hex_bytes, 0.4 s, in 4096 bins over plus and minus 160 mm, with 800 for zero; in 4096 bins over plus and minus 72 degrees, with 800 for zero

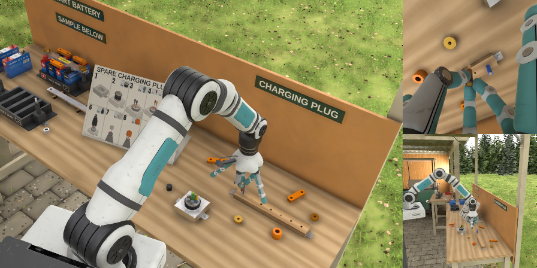R 199 1066 1010, 1 100 0, 55 0 83, 6, tips 0 -11 146, 100 -33 140, 7 8 146, -7 9 147, -96 -32 142. Base. Camera 1207, 3 65 76, 100 -5 0

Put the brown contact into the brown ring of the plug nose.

C1B5C77157FC7FE73AFFF800800800800800800800800800800800800800800800800800800
